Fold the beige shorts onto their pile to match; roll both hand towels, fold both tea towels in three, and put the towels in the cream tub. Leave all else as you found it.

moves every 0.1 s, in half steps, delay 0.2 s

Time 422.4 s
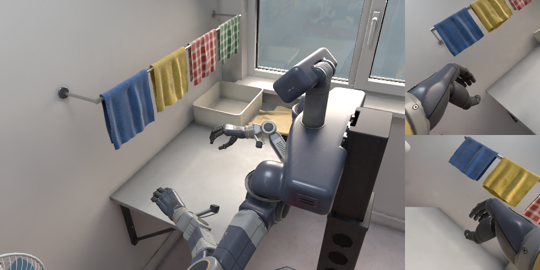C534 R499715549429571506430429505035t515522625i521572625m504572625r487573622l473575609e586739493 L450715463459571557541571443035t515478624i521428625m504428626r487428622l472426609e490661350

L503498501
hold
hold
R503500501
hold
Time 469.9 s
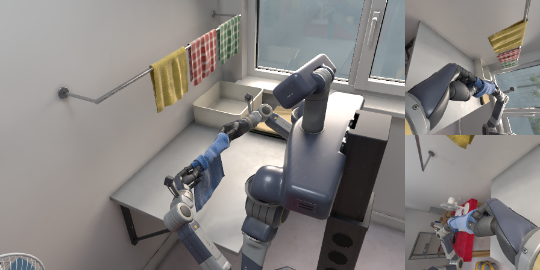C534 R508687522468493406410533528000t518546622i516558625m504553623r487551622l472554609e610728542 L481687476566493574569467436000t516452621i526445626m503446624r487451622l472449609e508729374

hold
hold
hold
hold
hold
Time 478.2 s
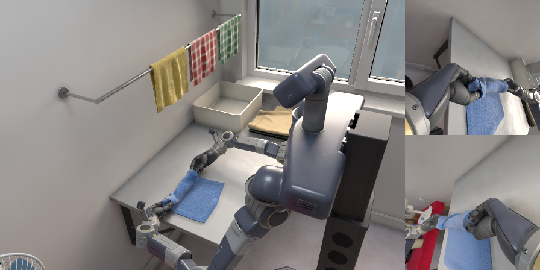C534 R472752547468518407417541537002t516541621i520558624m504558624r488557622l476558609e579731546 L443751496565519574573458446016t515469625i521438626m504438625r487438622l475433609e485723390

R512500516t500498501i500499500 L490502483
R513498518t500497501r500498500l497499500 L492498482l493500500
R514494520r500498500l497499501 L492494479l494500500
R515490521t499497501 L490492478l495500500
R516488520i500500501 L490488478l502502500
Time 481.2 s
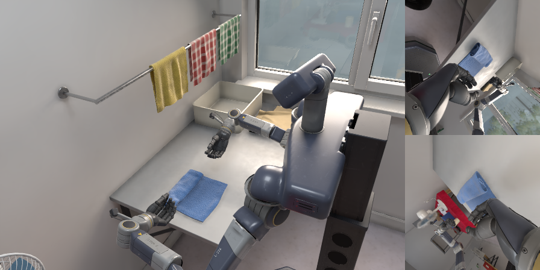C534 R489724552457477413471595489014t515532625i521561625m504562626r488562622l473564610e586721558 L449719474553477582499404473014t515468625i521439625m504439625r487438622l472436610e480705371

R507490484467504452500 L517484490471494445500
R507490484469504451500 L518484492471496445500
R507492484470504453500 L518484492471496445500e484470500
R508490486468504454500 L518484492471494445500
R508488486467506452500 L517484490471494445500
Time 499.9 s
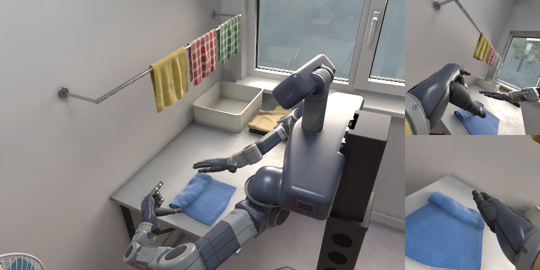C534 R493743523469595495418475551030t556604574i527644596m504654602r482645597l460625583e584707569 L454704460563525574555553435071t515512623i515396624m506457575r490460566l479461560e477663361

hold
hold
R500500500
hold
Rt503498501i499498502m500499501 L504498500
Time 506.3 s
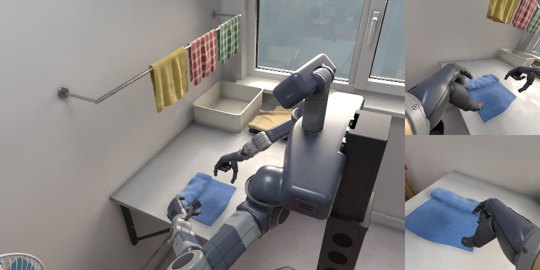C534 R505745528471591469415491552045t516505624i515587625m506544574r490540566l479539560e610694570 L471729473541562567573521435045t515494625i515412626m506456574r490460566l479461560e482664357

R514510504490500499500t500508500i500495500 L531542521473486502500t500489499i500511499m500500498r500499498l500500498
R514510504490500499500t500509500i500495500 L530542524473486502500t500498500i500503500m500499500r500499500l501500500
R513510506488498500500i500491500 L532542523473484502500t500494500i500508500m500500501r500500501
R513510506488498500500t500508500i500495500 L531542521473484502500t500497500i500505500m500500501l500500501
R512508505490498499500t500502500i500495500 L528538521476486502500t500497500i500505500
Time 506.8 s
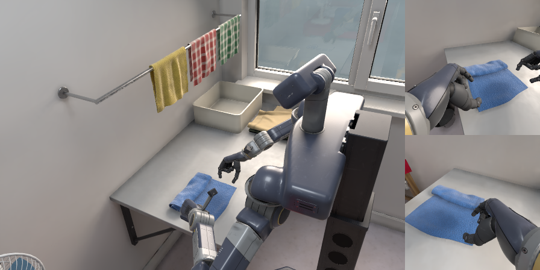C534 R509747529472587460414496551031t516516624i515579625m506544574r490540566l479539560e616689569 L479742479531578555582507443032t515485624i515421625m506456574r490459565l479461559e485691357

R508504502t500503500i500496500 L518522511487492501500t500497500i500505500
Rt500503499i500496499 L505506501496496500500t500496500
Rt501515497i502485497m500500498r500500498l500500498 Lt500496500
Rt500503500i500496500m500499500r500500499l501500500 L502500499t500492499i500508499m500500499r500500499l501500499
Rt500512497i501487497m500500498r500501498l500500498 Lt501485497i502516496m500500497r500500497l501500497
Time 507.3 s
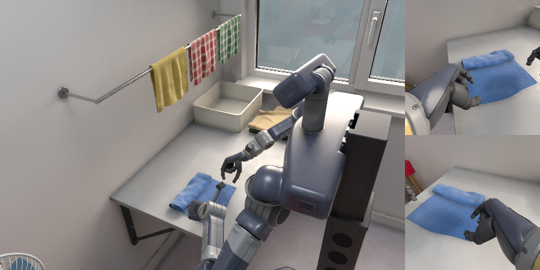C534 R511749530473585455414500551020t516522624i516571625m506544574r490540566l479539560e617684570 L484749483526585546587500450023t515480624i515428625m506457574r490460566l478461560e486708367

Rt499493502i498507502m500500501r500500501l500500501 L502500499t500500501i500499500m500500501r499500500l501500500
L502500499t500505501i499493501m500500501r500500501l500500501
R501498497 L502502499
Ri500503500
Rt500499500
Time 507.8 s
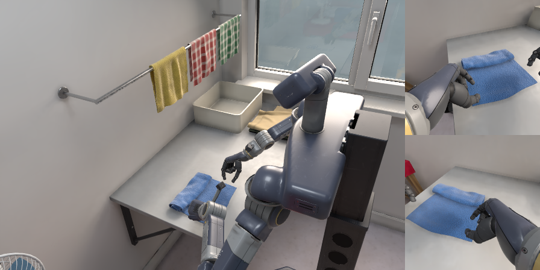C534 R511749530473585455414500551017t515524624i515569626m506544574r490540566l478539559e617684570 L484749483526585546587500450018t515476625i516430625m506457574r490460566l479461559e486708367

hold
hold
R500522500 L499520498
R500542500 L499542498
R499542498 L500542500
R500534500 L500532500
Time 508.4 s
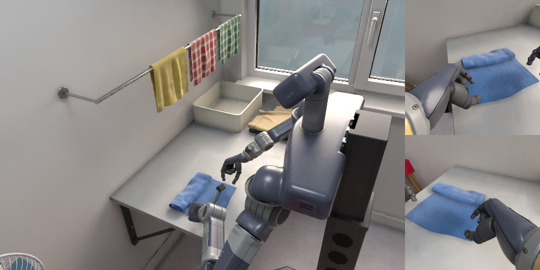C534 R510752530473585455414500551020t515523625i515571625m506544574r490540566l478539560e617686569 L483752483526585546587500450020t515478624i515429625m506457574r490460566l479461559e487709367

R502526499 L500524500
R502520499 L502518499
R502512499 L501512497
R502508499 L501506497
R502506499500500500500 L501504497
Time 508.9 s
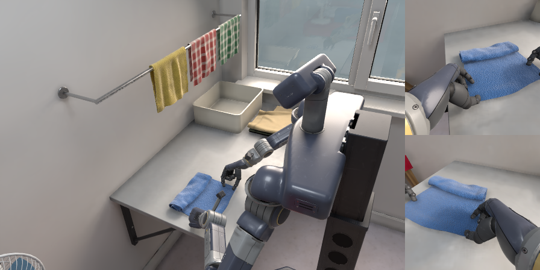C534 R510760530473585455414500551020t515522625i515571625m506544574r490540566l478539560e617693567 L483760483526585546587500450020t515478624i515429625m506457574r490460566l479461559e490713367

Lt499500500
hold
Ri499501500
Rt498505500i499497500 Lt499496500i500503500
Rt499505500i500496500 Lt499495500i500504500
Ri500495500 Lt499495500
Rt499508498i501493498 Lt499494499i500506499
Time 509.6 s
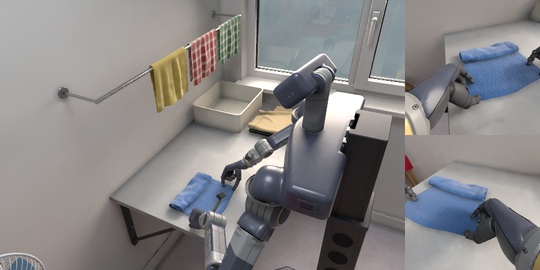C534 R510760530473585454414500550019t516523625i515571625m506544574r490540566l478539560e617693567 L483761483526585546587500450020t516477624i515429625m506457574r490460566l479461559e491713367

Rt500521494i502480494m500500497r500500498l501500498 Lt500481494i502519494m500500498r500499498l500499498
Rt502530488i505471488r500500497 Lt502469488i504530488m500500497r500500497l501500497
Rt501522491i503479492m500500497l501500497 Lm500500497r500500497l501500497
Rt501513495i502489496m500500497r500500497 Lt501486495i501513495m500500497r500500497l501499497
Rm500500497r500500497l501500497 Lt499485494i498513494m500500497r500500497l501500498
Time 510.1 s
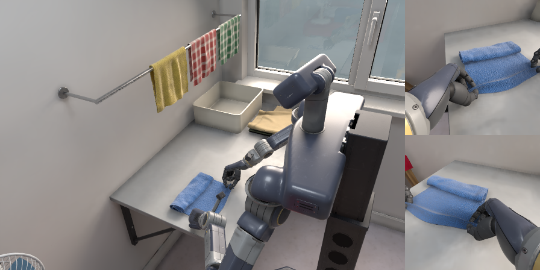C534 R510761530473585454414500550000t517539622i517555622m506544572r490540564l479539558e617694566 L483761483526585546587500450000t517461621i518445622m506457572r490459564l479461558e491713367

Rt502524488i504478489m500500497r500500497 Lt500477489i499521489m500500497r500500497l500500498
Rt503526487i505475488m500500497r500500497l500500498 Lt502475488i502524488m500500497r500500497l500500498
Rt503527487i505475487m500500497r500500497l500500498 Lt502475487i503525487m500500497l500500498
Ri504475487m500500497l500501498 Lt503474487i504526487m500500497r500499497l500499498
Rt503528486i505474486m500500497r500501498l500501498 Lt503473487m500500497
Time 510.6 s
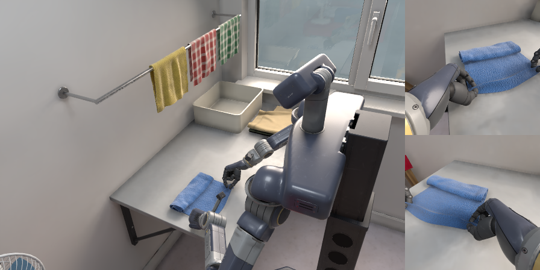C534 R510761530473585455414500550000t517539622i517555622m506544567r491540560l479539554e617694566 L483761483526585546587500450000t517460621i518445622m506457568r490460560l479460554e491713367

Rt503529486m500501498 Li505526486m500499498l500499499
Ri505473486m500501498l500501499 Lt503471486i505527486m500499498r499499499l500499499
Rr499501499 Lm500499499
Rt503529485l500501499 Li505528485r499499499l500499499
Rt503530485i506472485r499501499l500501499 Lt504470485r500498499
Rr500502499 Li506529484
hold
Ri506471484
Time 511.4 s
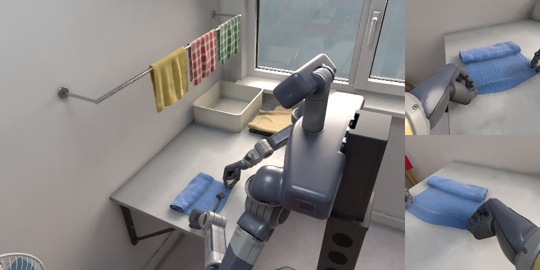C534 R510761530473585455414500550000t516540623i516555624m506545563r490542556l478542551e617694566 L483761483526585546587500450000t516460623i517445624m506455563r490457556l478458551e491713367

R502500499 L500498500
R502498499t503531484 L500496500
R500494500498500501500 L502492499502502499500t504469484
R500486500495500503500 L500484500505500497500
R498476501491500505500 L496478500510500497500e494482490
R497466502490500506500 L493470500510500494500e490476487
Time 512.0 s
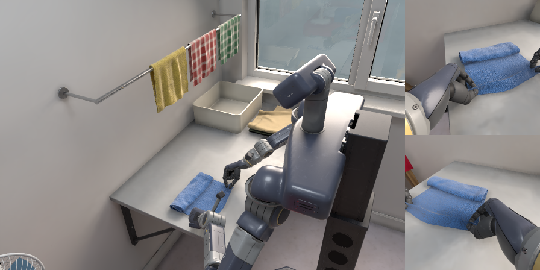C534 R510760530473584454414500551000t516540623i516555624m506545563r490543556l478542551e617693567 L483760483527584546586500449000t516460623i516445624m506455563r490457556l478458551e490712367

R496462505491500508500 L493466500510500494500e490476490
R496460505489500509500 L492462502510500494500
R495458503488498507500 L492458502512502493500
R493456504487496510500 L492458502515504494500
R492456507486494512500 L488458503518506494500
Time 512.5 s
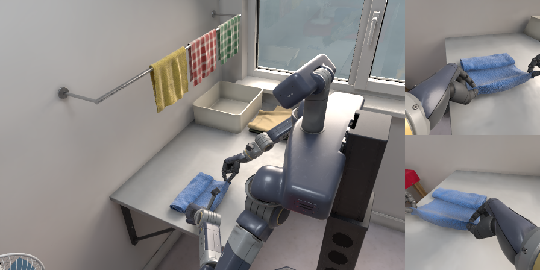C534 R509750531468577445414500551000t516540623i516555624m506545563r490543556l478542551e617683570 L481750484532578554586500449000t516460623i516445624m506455563r490457556l478458551e488706364

R492454509485494513500 L486454504519506493500
R487448510485492513500 L484450505518506492500
R485446511485492513500 L482446506518508492500
R485446511485494511500e469440502 L483444507519508493500
R485444511485494511500 L483444507519506493500
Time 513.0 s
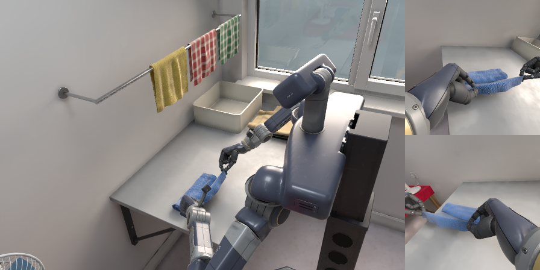C534 R506736533463565433411496545000t517540623i516555624m506545563r490543556l478542551e610663574 L478737485540565564583503445000t516460623i516445624m506455563r490457556l478458551e483694361

R487440510485492513500 L485442506518506492500
R487440510485492513500e494474497 L485440506518506494500
R489440509485494513500e510494497 L487440505518506494500
R492440509485494513500e514504496 L489440504518508492500
R492440507485494513500e514504496 L490440503518508492500
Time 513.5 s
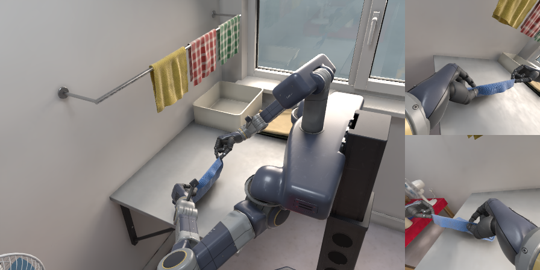C534 R501720536462551423409492540000t517540623i516555624m506545563r490543556l478542551e603650573 L473720488548551571580508440000t516460623i516445624m506455563r490457556l478458551e475671363

R494440506485494513500e517506497 L494438501519506493500
R498438504486494512500e514508496 L497438499518506494500
R500438500491494512500e520506495 L499438498516506495500e509480495
R503438501493494511500e519506493 L501440497515506498500e511498487
R503438498493494511500e515502494 L500438496513504499500e513500486
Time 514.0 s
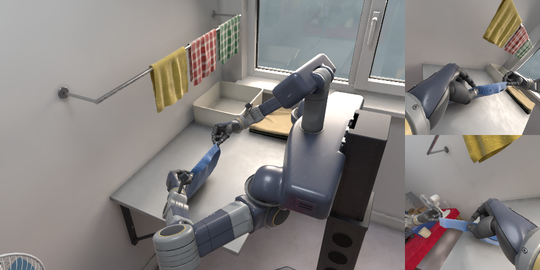C534 R499702537462535415408486536000t517540623i516555624m506545563r490543556l478542551e608650572 L471703489556536575576513437000t516460623i516445624m506455563r490457556l478458551e473654368

R502436499493496511500e516506495 L499436498513504499500e512496489
R502436499491496512500i506470484e514508496 L501436497513504499500e512502489
R503436501491494512500e509500495 L501436497515506498500e508508486
R503434501493494511500e508502498 L501436497515506498500e507504492
R502434499493496511500t503532483i506470483e511512498 L499434498513504499500e506498494
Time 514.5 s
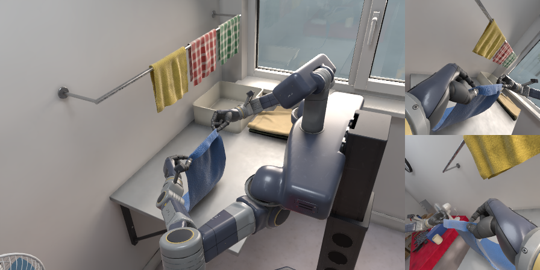C534 R499685537463525410408479532000t517540623i516555624m506545563r490543556l478542551e613651570 L471685489560525576573521435000t516460623i516445624m506455563r490457556l478458551e477653364

R501434502493496511500e506508499 L499432498513504499500e505504493
R503432501491496512500e502498499 L501432497513504499500e504510495
R503430501491496512500e500502500 L501432497515506498500e501510495
R503430501493494511500e499504503 L501432497515506498500e499506498
R503430501493494511500e497502502 L501432497512504497500e498504501
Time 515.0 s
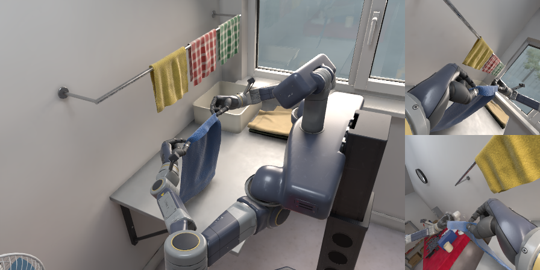C534 R499666537465514407409472530000t517540623i517555624m506545563r490543556l478542551e615651569 L471666489563515576571528435000t516460623i516445624m506455563r490457556l478458551e479653361

R500442500493496511500e496508505 L501440497511504498500
R502468499e498510504 L501468497
Re501506502
hold
L498500497502500499500
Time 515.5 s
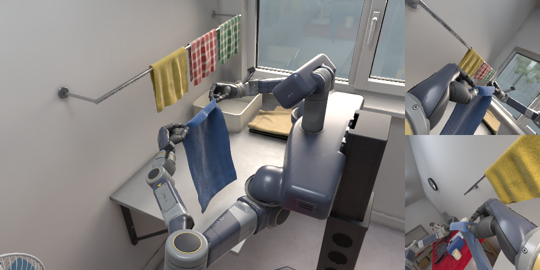C534 R499652537468507406410466528000t517540623i517555624m506545563r490543556l478542551e615652570 L472652489566508574568533435000t516460623i516445624m506455563r490457556l478458551e479653361

hold
Li506530483
L501500497
hold
hold
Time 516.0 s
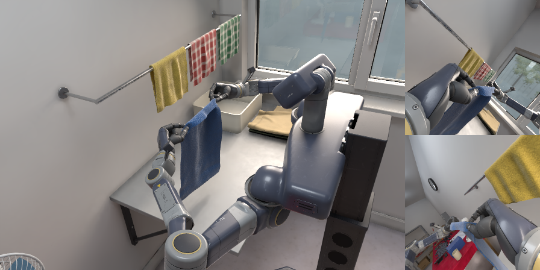C534 R499652537468507406410466528000t517540623i517555624m506545563r490543556l478542551e615652570 L471652489567508574568533435000t516460623i516445624m506455563r490457556l478458551e479653362

hold
hold
hold
hold
hold
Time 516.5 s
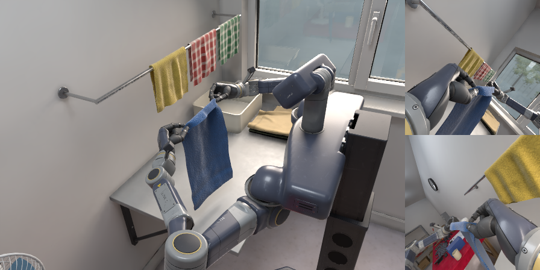C534 R499652537468507406410466528000t517540623i517555624m506545563r490543556l478542551e615652570 L471652489567507574568533435000t516460623i517445624m506455563r490457556l478458551e479653361

hold
hold
hold
hold
hold
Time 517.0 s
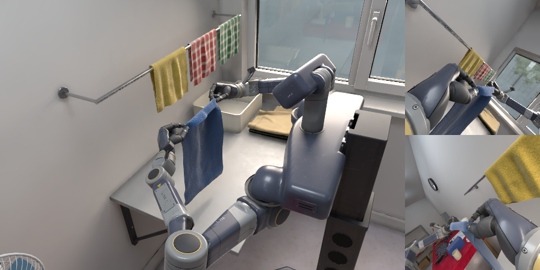C534 R499652537468507406410466528000t517540623i517555624m506545563r490543556l478542551e615652570 L471652489567507574568533435000t516460623i517445624m506455563r490457556l478458551e479653361

hold
hold
hold
hold
hold
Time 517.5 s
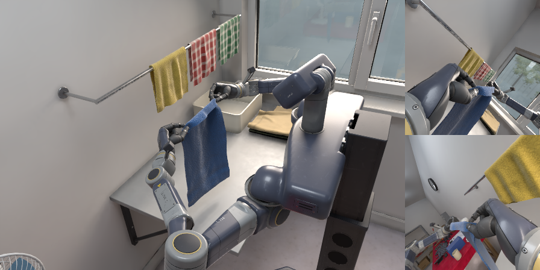C534 R499652537468507406410466528000t517540623i517555624m506545563r490543556l478542551e615652570 L471652489567507574568533435000t516460623i517445624m506455563r490457556l478458551e479653361

hold
hold
hold
hold
hold
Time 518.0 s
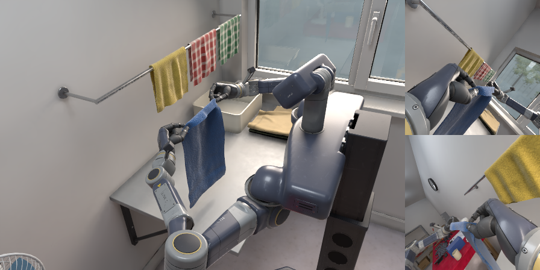C534 R499652537468507406410466528000t517540623i517555624m506545563r490543556l478542551e615652570 L471652489567507574568533435000t516460623i517445624m506455563r490457556l478458551e479653361

hold
hold
hold
hold
hold
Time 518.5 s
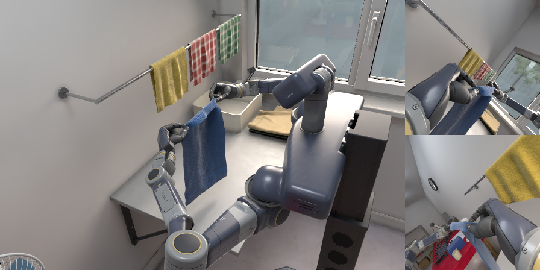C534 R499652537468507406410466528000t517540623i517555624m506545563r490543556l478542551e615652570 L471652489567507574568533435000t516460623i517445624m506455563r490457556l478458551e479653361

hold
hold
hold
hold
hold
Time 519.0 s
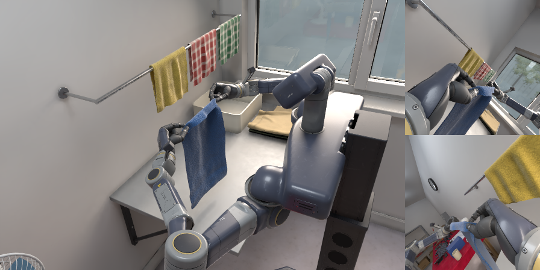C534 R499652537468507406410466528000t517540623i517555624m506545563r490543556l478542551e615652570 L471652489567507574568533435000t516460623i517445624m506455563r490457556l478458551e479653361

hold
hold
hold
hold
hold
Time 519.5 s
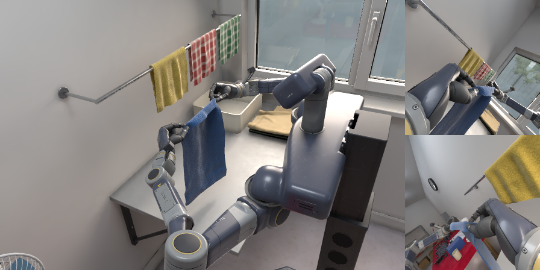C534 R499652537468507406410466528000t517540623i517555624m506545563r490543556l478542551e615652570 L471652489567507574568533435000t516460623i517445624m506455563r490457556l478458551e479653361

hold
hold
hold
hold
hold
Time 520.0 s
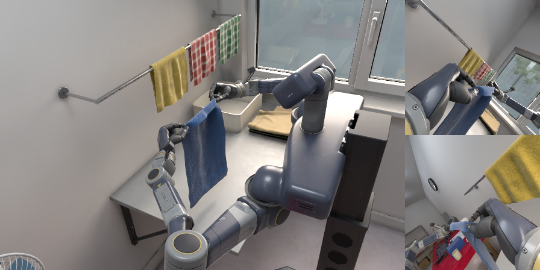C534 R499652537468507406410466528000t517540623i517555624m506545563r490543556l478542551e615652570 L471652489567507574568533435000t516460623i517445624m506455563r490457556l478458551e479653361

hold
hold
hold
hold
hold
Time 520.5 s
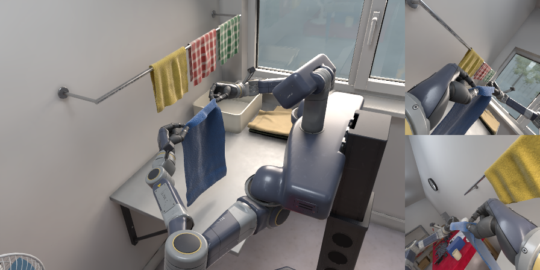C534 R499652537468507406410466528000t517540623i517555624m506545563r490543556l478542551e615652570 L471652489567507574568533435000t516460623i517445624m506455563r490457556l478458551e479653361

hold
hold
hold
hold
hold
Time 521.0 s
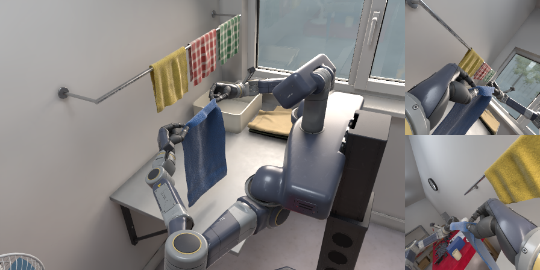C534 R499652537468507406410466528000t517540623i517555624m506545563r490543556l478542551e615652570 L471652489567507574568533435000t516460623i517445624m506455563r490457556l478458551e479653361

hold
hold
hold
hold
R503502501508500514500 L501502497508498514500
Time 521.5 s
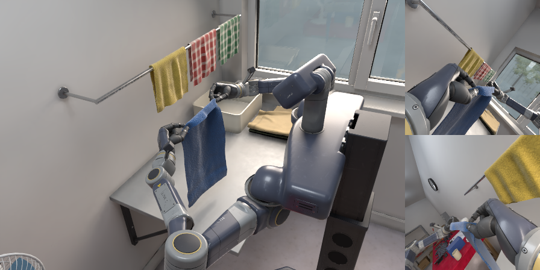C534 R499652537468507406410466528000t517540623i517555624m506545563r490543556l478542551e615652570 L471652489567507574568533435000t516460623i517445624m506455563r490457556l478458551e479653361

R503504501516500528500 L501504497518498527500
R503506501518500531500 L501506497520500530500
R502506499518500531500 L501506497518500531500
R503504498518500531500 L502504496519500533500
R506504499519500533500 L502504496519500533500
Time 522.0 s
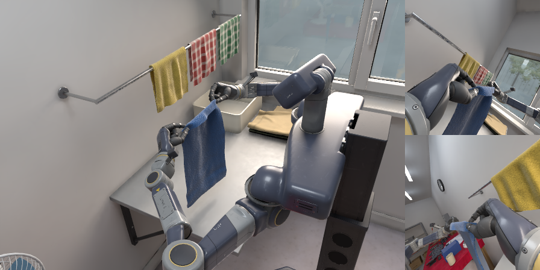C534 R499653537466511407419447524000t518540623i517555624m506545563r490543556l478542551e614660572 L471653489564511576561553440000t517460623i517445624m506455563r490457556l478458551e477662362

R504506500521502532500 L502504496518500531500
R503506498518500531500 L502506496520500530500
R503506498518500531500 L502506496521500532500
R503504498519500533500 L502504496519500533500
R503504498519500533500 L502504496518500531500
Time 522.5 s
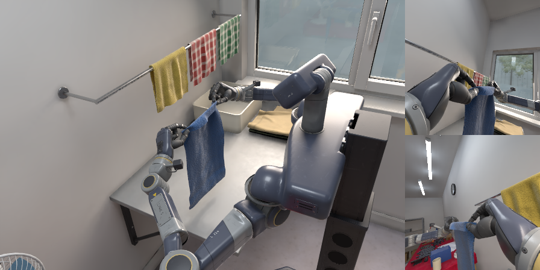C534 R500654537462516409438422512000t518540623i516555624m506545563r490543556l478542551e610672574 L472654489560517578541578452000t517460623i517445624m506455563r490457556l478458551e474674364

R503506498518500531500 L502504496518500531500
R503506498520500530500 L503504498521502532500
R503504498521500532500 L503506498521502532500
R503504498519500533500 L504506495518500531500
R503506498518500531500 L504504495518500531500
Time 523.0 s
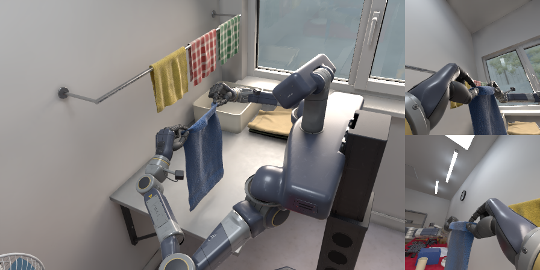C534 R500655537456520413464407497000t519540623i516555624m506545563r490543556l478542551e605682575 L472656489555520581514593467000t518460623i517445624m506455563r490457556l478458551e472683369

R503504498518498531500 L504504495521500532500
R505504497519498533500 L502504496521500532500
R503506498518500531500 L502506496518500531500
R503504498518500531500 L503504498518502531500
R505504497518500531500 L503504498518500531500
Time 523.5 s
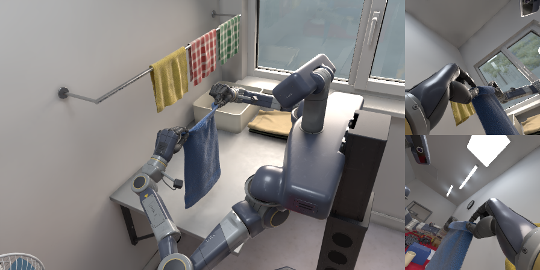C534 R500657537450520416494402480000t520540623i516555624m506545563r490543556l478542551e599688575 L472657489548521585485598485000t518460623i517444624m506455563r490457556l478458551e470689374

R503504498520500530500e479502503 L504504495518500531500
R503504498520500530500 L504504495518500531500
R505504497518498531500 L502504496518502531500
R505504497518498531500 L502504496518502531500
R503504498518500531500 L502504496520500530500
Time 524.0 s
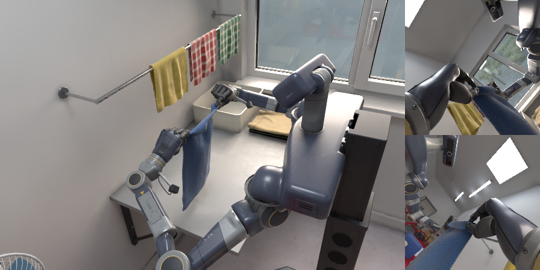C534 R501658536443519420522410463000t521541623i516555624m506545563r490543556l478542551e593691575 L472659488542519589456590501000t519460623i516444624m506455563r490457556l478458551e468691378

R503504498518500531500 L503506498520500530500
R503504498520500530500 L502504496518500531500
R505504497520500530500 L504504495518500531500
R506504499518500531500 L504504495518500531500
R503506498518500531500 L502504496518500531500e491488512
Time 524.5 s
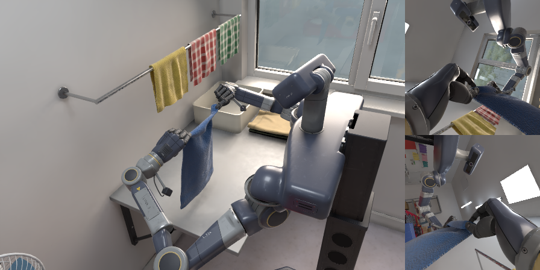C534 R501660536438515423547428448000t521541623i516555624m506545563r490543556l478542551e588692575 L473660488537515592432572516000t519459623i516444624m506455563r490457556l478458551e466693383

R503506498520500530500 L503504498518502531500
R503504498520500530500 L503506498518502531500
R503504498520498530500 L502506496518500531500
R503504498520498530500e490490503 L502504496518500531500
R503504498518500531500 L502504496518500531500
